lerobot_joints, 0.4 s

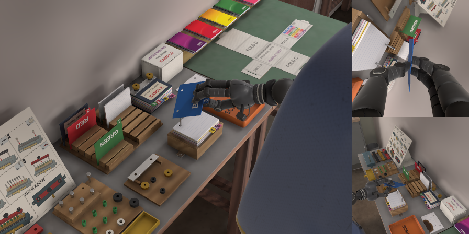R joints 37 64 -85 131 22 -27 31, 640 -124 999, 76 57 -32, 6 43 90, 0, tips 0 -10 175, 15 8 177, -15 8 177. Torso joints 845. Base. Camera -295 657 2028, 59 -44 -67, -59 -81 0
{"j1.pos": 37.4, "j2.pos": 64.0, "j3.pos": -85.4, "j4.pos": 130.8, "j5.pos": 22.0, "j6.pos": -26.9, "j7.pos": 30.9, "grip.pos": 0, "thumb_x.pos": 0.0, "thumb_y.pos": -9.5, "thumb_z.pos": 175.0, "index_x.pos": 15.2, "index_y.pos": 8.4, "index_z.pos": 177.3, "middle_x.pos": -15.2, "middle_y.pos": 8.2, "middle_z.pos": 177.4, "t1.pos": 844.6, "forward.pos": 0.0, "left.pos": 0.0, "turn_left.pos": 0.0}

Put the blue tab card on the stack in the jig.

{"j1.pos": 25.1, "j2.pos": 55.2, "j3.pos": -84.8, "j4.pos": 130.0, "j5.pos": 50.7, "j6.pos": -33.8, "j7.pos": 26.8, "grip.pos": 0, "thumb_x.pos": 0.0, "thumb_y.pos": 15.5, "thumb_z.pos": 161.0, "index_x.pos": 15.2, "index_y.pos": -11.9, "index_z.pos": 167.0, "middle_x.pos": -15.2, "middle_y.pos": -11.9, "middle_z.pos": 166.3, "t1.pos": 844.8, "forward.pos": 0.0, "left.pos": 0.0, "turn_left.pos": 0.0}
